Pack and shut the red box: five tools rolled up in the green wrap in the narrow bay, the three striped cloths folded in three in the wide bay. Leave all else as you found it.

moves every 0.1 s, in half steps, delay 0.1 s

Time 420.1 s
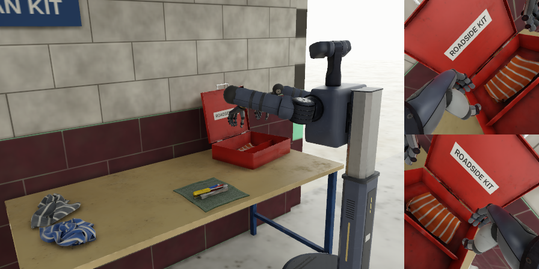C515 R595615785499600500418499557040t515519625i521575626m504574625r487575621l472576609e692587760 L551615740500600501556501417040t515481624i521425625m504426625r488425621l473424610e535554645

hold
hold
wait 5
B500500502
B500500506
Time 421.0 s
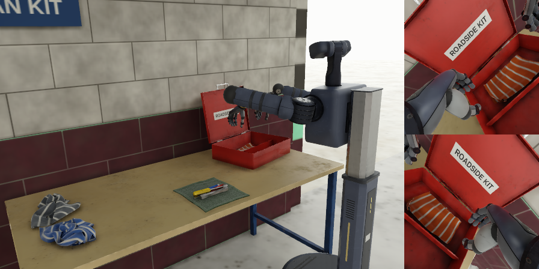C515 R595615785500600500418500557040t515519625i521575626m504574625r487575621l472576609e693587761 L551615741500600501556500417040t515481624i521425625m504426625r488425621l473424610e535554645

B500500513
B500500521
B500500528
L498500496 B500500534
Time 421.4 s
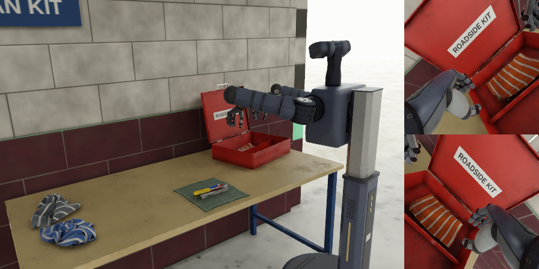C515 R590615782499600500416500554040t515519625i521575626m504574625r487575621l472576609e688587762 L547615737500600500559500419040t515481624i521425625m504426625r488425621l473424610e535554640

B500500540
R498500499 B500500546
B500500551
R498498496 B500500557
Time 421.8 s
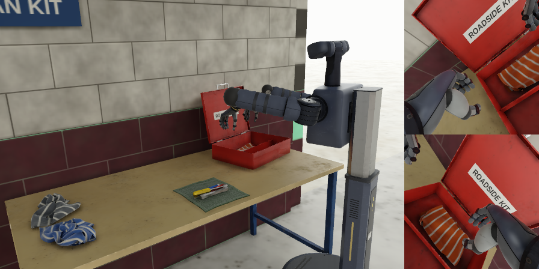C515 R572615773500600500410500544040t515519625i521575626m504574625r487575621l472576609e672587764 L535615722500600500568500426040t515481624i521425625m504426625r488425621l473424610e534554625

R499498497500498500500 L499500497 B500500562
B500500566
L499500497 B500500570
R499500497 B500500574
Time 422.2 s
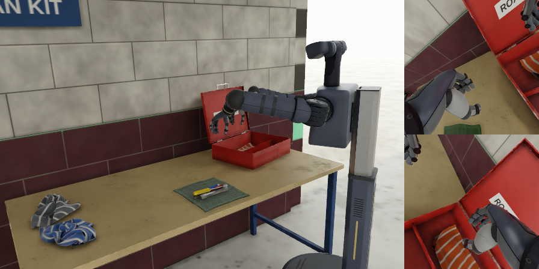C515 R547615754500600500403500525040t515519625i521575626m504574625r487575621l472576609e647587763 L520615697500600500580500440040t515481624i521425625m504426625r488425621l473424610e538554601

B500500577
B500500580
B500500582
B500500583
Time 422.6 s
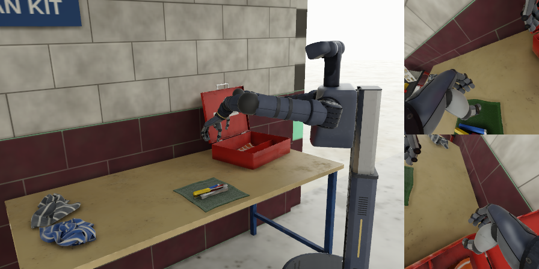C515 R521615724500600500400500502040t515519625i521575626m504574625r487575621l472576609e617587756 L509615663500600500592500460040t515481624i521425625m504426625r488425621l473424610e548554573

B500500584
B500500585
B500500584
B500500583
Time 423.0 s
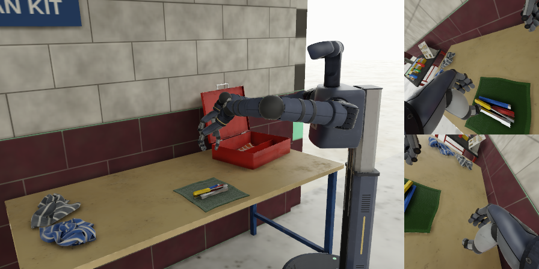C515 R502615685500600500403500477040t515519625i521575626m504574625r487575621l472576609e586587741 L505615623500600500599500485040t515481624i521425625m504426625r488425621l473424610e566554546

B500500582
B500500580
B500500577
B500500574
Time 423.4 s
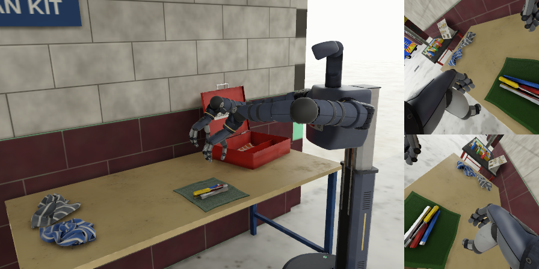C515 R494615644500600500411500454040t515519625i521575626m504574625r487575621l472576609e561587719 L512615584500600500600500510040t515481624i521425625m504426625r488425621l473424610e589554525

B500500571
B500500566
B500500562
B500500557
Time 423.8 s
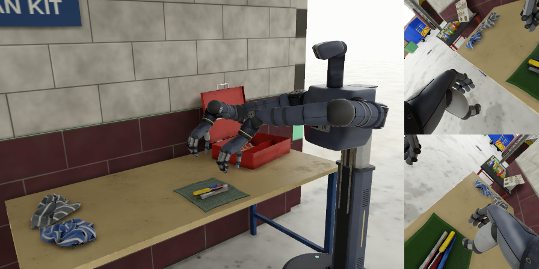C515 R495615607500600500423500436040t515519625i521575626m504574625r487575621l472576609e544587695 L526615553500600500595500531040t515481624i521425625m504426625r488425621l473424610e614554512

R501500503 B500500551
B500500545
B500500539
R499498502 L499500502 B500500533
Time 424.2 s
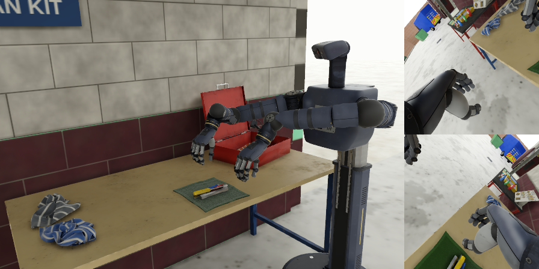C515 R501615581500600500435500424040t515519625i521575626m504574625r487575621l472576609e536587675 L540615532499600500589500546040t515481624i521425625m504426625r488425621l473424610e633554506

L499500502 B500500527
R499500502 L498500503 B500500521
B500500513
R500500504500502500500 B500500506
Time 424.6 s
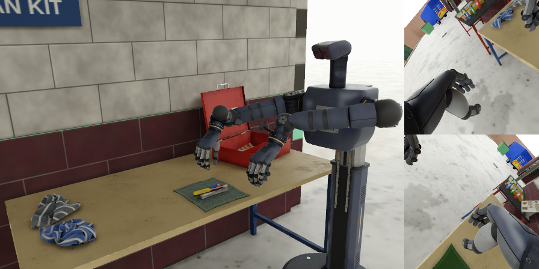C515 R505615568500600500441500419040t515519625i521575626m504574625r487575621l472576609e532587664 L548615522499600500585500553040t515481624i521425625m504426625r488425621l473424610e644554504

B501500501
R499500502500500500500 B505500500
B509500499
B513500499
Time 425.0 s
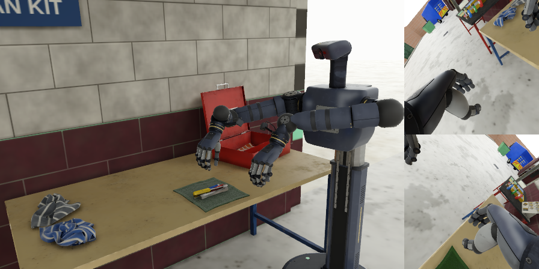C515 R505614566500600500442500419040t515519625i521575626m504574625r487575621l472576609e531587663 L549614521499600500584501554040t515481624i521425625m504426625r488425621l473424610e644554503

L497502498 B518500500
B522500500
B526500500
B530500500
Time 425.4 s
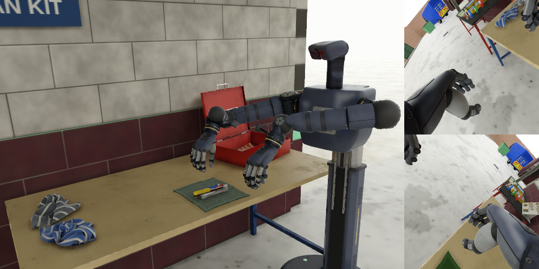C515 R500615561500600500442500419040t515519625i521575626m504574625r487575621l472576609e525587658 L543615517499600500584501554040t515481624i521425625m504426625r488425621l473424610e638554499

B534500500
B537500500
B541500499
B545500499
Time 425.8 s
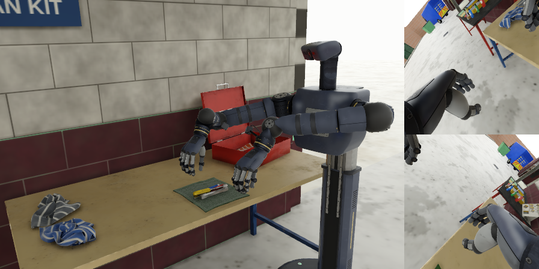C515 R488615552500600500442500419040t515519625i521575626m504574625r487575621l472576609e514587649 L532615508499600500584500554040t515481624i521425625m504426625r488425621l473424610e627554490

B548500500
B551500500
B554500500
B557500500
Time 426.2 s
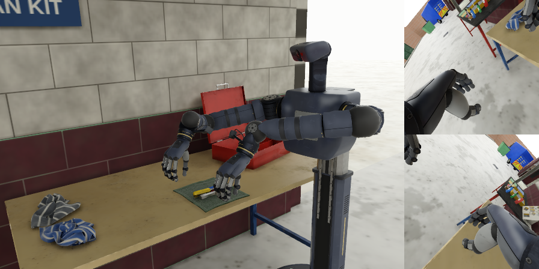C515 R472615539500600500442500419040t515519625i521575626m504574625r487575621l472576609e498587636 L515615495499600500584500554040t515481624i521425625m504426625r488425621l473424610e611554477

B559500500
B561500499
B564500499
B566500499
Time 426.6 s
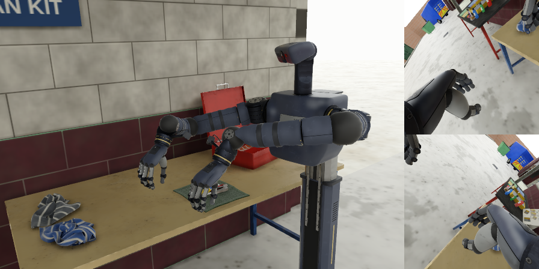C515 R452615523500600500442500419040t515519625i521575626m504574625r487575621l472576609e478587620 L495615479499600500584500554040t515481624i521425625m504426625r488425621l473424610e591554461

B568500500
B569500500
B570500500
B571500499
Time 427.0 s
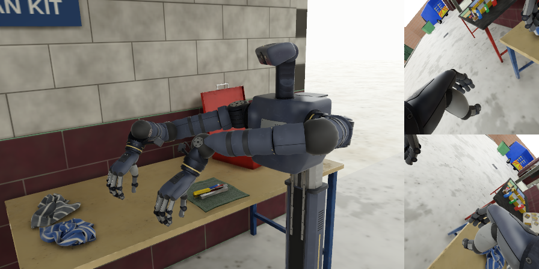C515 R429615505500600500441500419040t515519625i521575626m504574625r487575621l472576609e455587602 L472615460499600500584500554040t515481624i521425625m504426625r488425621l473424610e567554442

B572500499
B572500500
B572500500
B572500500
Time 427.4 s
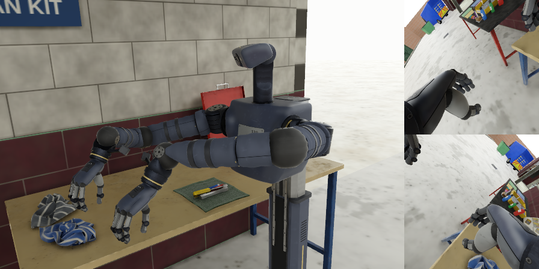C515 R404615486500600500441500419040t515519625i521575626m504574625r487575621l472576609e431587582 L447615441500600500584500554040t515481624i521425625m504426625r488425621l473424610e543554423

B572500499
B571500499
B570500500
B569500500
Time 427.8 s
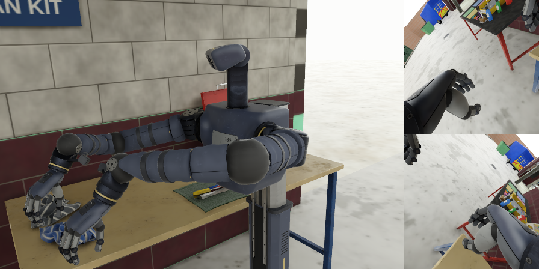C515 R379615466500600500441500419040t515519625i521575626m504574625r487575621l472576609e406587563 L423615421500600500584500554040t515481624i521425625m504426625r488425621l473424610e518554403

B568500500
B567500499
B565500500
B563500500
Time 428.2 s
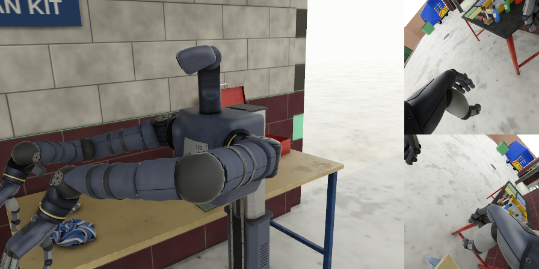C515 R356615447500600500441500419040t515519625i521575626m504574625r487575621l472576609e383587544 L399615402500600500584500554040t515481624i521425625m504426625r488425621l473424610e495554384

B560500500
B558500499
B555500499
B552500500
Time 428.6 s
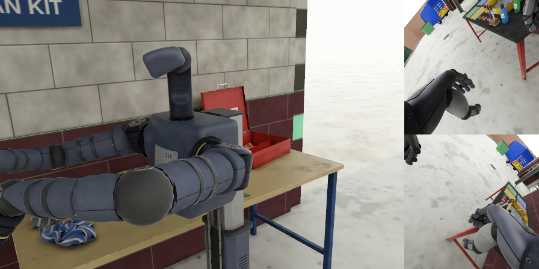C515 R335615431500600500441500419040t515519625i521575626m504574625r487575621l472576609e362587528 L378615386500600500585500553040t515481624i521425625m504426625r488425621l473424610e474554368

B549500500
B546500500
B542500500
B539500500
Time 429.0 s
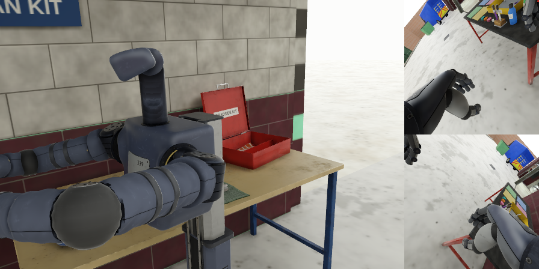C515 R318615417500600500441500419040t515519625i521575626m504574625r487575621l472576609e345587514 L361615372500600500585500553040t515481624i521425625m504426625r488425621l473424610e456554354

B535500499
B531500499
B527500500
B523500500
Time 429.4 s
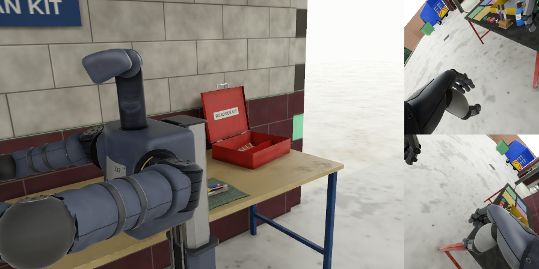C515 R305615408500600500441500419040t515519625i521575626m504574625r487575621l472576609e333587505 L348615363500600500585500553040t515481624i521425625m504426625r488425621l473424610e444554344

B519500500
B515500500
B511500500
B507500500
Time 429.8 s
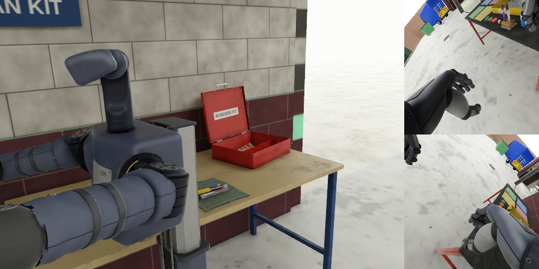C515 R299615403500600500441500419040t515519625i521575626m504574625r487575621l472576609e326587499 L342615357500600500585500553040t515481624i521425625m504426625r488425621l473424610e437554339

hold
B500500497
B499500490
B500500483
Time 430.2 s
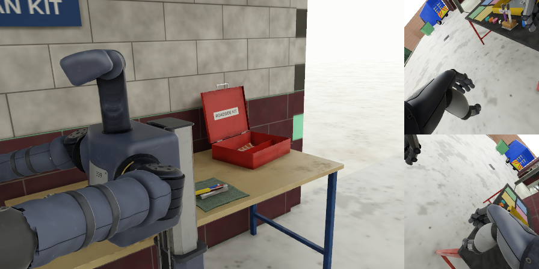C515 R297615402500600500441500419040t515519625i521575626m504574625r487575621l472576609e324587499 L340615357500600500585500553040t515481624i521425625m504426625r488425621l473424610e435554338

B500500476
R496502502 B500500470
R498500503 L499500502 B500500464
B500500458
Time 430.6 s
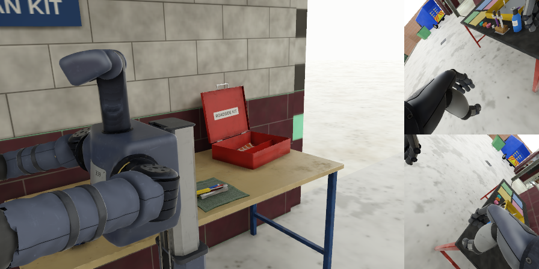C515 R293615413500600500435500424040t515519625i521575626m504574625r487575621l472576609e327587507 L333615365499600500588500547040t515481624i521425625m504426625r488425621l473424610e427554340

L501498503 B500500452
R501500503 B500500447
L499500502498502499500 B500500443
L499500502 B500500438
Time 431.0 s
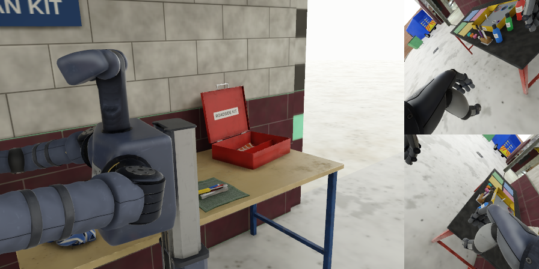C515 R288615436500600500425500434040t515519625i521575626m504574625r487575621l472576609e335587525 L320615383500600500594500534040t515481624i521425625m504426625r488425621l473424610e410554345

L499500502500500500500 B500500433
B500500429
R501498503 B500500426
B500500423
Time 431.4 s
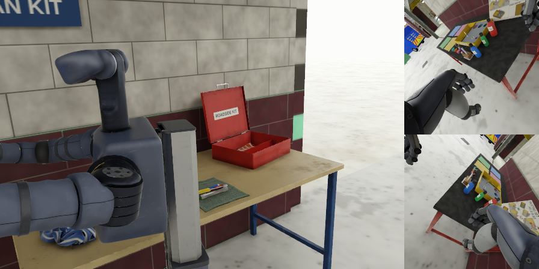C515 R286615470500600500414500450040t515519625i521575626m504574625r487575621l472576609e349587548 L307615411500600500599500514040t515481624i521425625m504426625r488425621l473424610e386554356

L502498501 B500500421
B500500418
B500500417
R502500501 L502500501 B500500416
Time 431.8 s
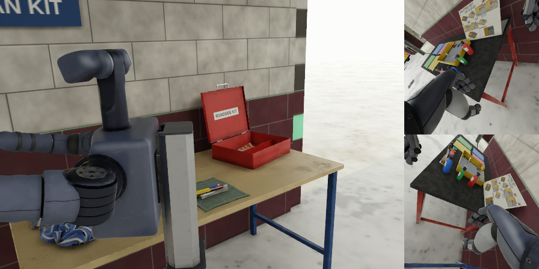C515 R292615510500600500404500472040t515519625i521575626m504574625r487575621l472576609e373587570 L298615448500600500600500490040t515481624i521425625m504426625r488425621l473424610e363554375

B500500415
B500500415
B500500416
B500500417
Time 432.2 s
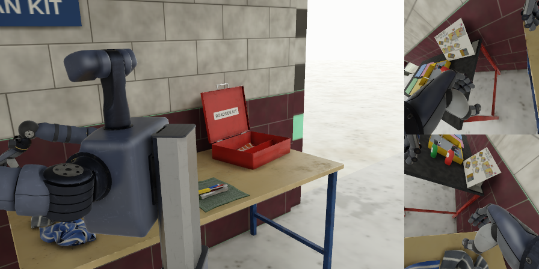C515 R309615550500600500400500497040t515519625i521575626m504574625r487575621l472576609e403587588 L300615489500600500594500465040t515481624i521425625m504426625r488425621l473424610e343554402

B500500419
B500500421
B500500424
B500500427
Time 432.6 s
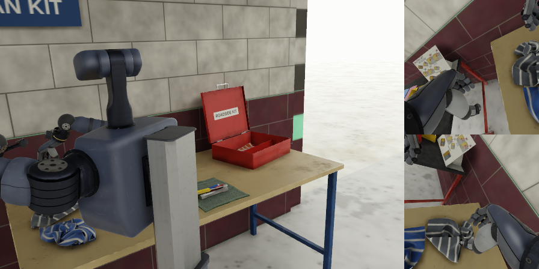C515 R335615583500600500402500522040t515519625i521575626m504574625r487575621l472576609e435587597 L310615526500600500582500443040t515481624i521425625m504426625r488425621l473424610e331554431

B500500430
B500500434
B500500439
R498498499 L499500497 B500500444
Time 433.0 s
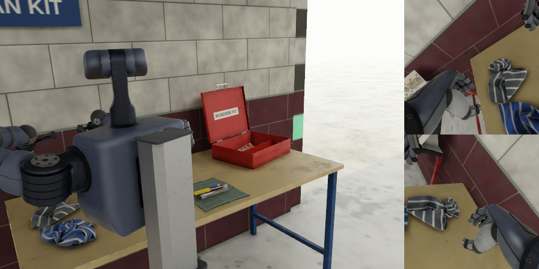C515 R363615606500600500409500542040t515519625i521575626m504574625r487575621l472576609e463587598 L327615555500600500568500427040t515481624i521425625m504426625r488425621l473424610e327554458

B500500449
R498500496 B500500455
B500500461
L498498499 B500500466
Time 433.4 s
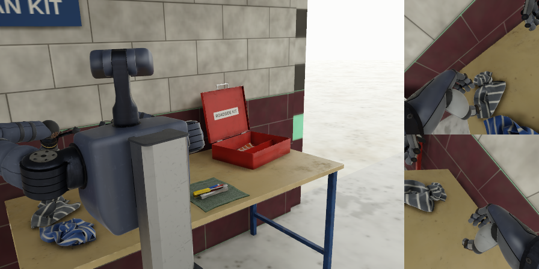C515 R387615618500600500417500556040t515519625i521575626m504574625r487575621l472576609e484587595 L343615574500600500556500417040t515481624i521425625m504426625r488425621l473424610e328554478

B500500472
B500500479
R498498499 L499500497 B500500486
R497498498 L498500496 B500500492
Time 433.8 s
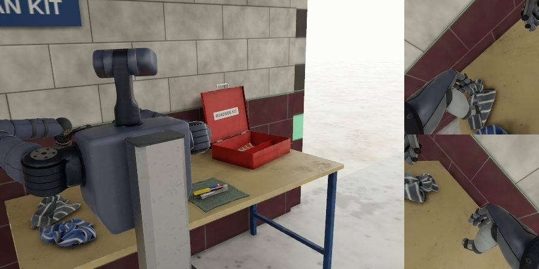C515 R400615623500600500422500563040t515519625i521575626m504574625r487575621l472576609e495587591 L353615583500600500548500413040t515481624i521425625m504426625r488425621l473424610e329554489

hold
R498500499
hold
L500500500
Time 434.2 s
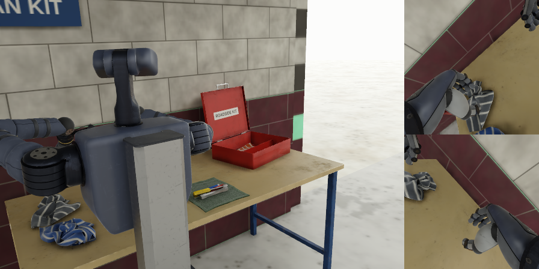C515 R402615624500600500423500564040t515519625i521575626m504574625r487575621l472576609e497587591 L354615584500600500547500412040t515481624i521425625m504426625r488425621l473424610e330554490

R500500500
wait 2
R494508483500498500500 L494508490
R488518465500496500500 L490518482500498500500
R481526449500496500500 L483526474
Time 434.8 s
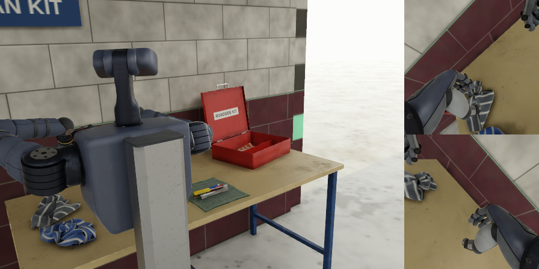C515 R402615623500600500423500564040t515519625i521575626m504574625r487575621l472576609e497588591 L354615583500600500547500412040t515481624i521425625m504426625r488425621l473424610e329555489

R476530439500494500500 L479530469500496500500
R473534435500492500500 L478534466500496500500
R475534436500494500500 L481536465500496500500
R477534437500494500500 L480534467
